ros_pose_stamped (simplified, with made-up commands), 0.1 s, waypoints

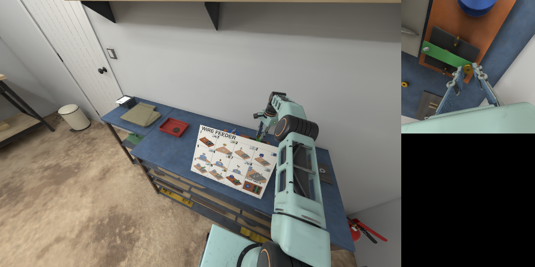R 729 24 889, 0 0 -100, 78 63 0, 26. Base. Camera -5 165 1542, 65 26 -71, 37 -93 0
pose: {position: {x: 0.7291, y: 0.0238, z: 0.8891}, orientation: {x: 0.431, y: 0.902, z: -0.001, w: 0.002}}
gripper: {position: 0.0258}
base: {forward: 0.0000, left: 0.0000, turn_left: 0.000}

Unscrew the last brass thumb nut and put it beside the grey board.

pose: {position: {x: 0.7293, y: 0.0241, z: 0.8898}, orientation: {x: 0.158, y: 0.987, z: 0.000, w: 0.002}}
gripper: {position: 0.0000}
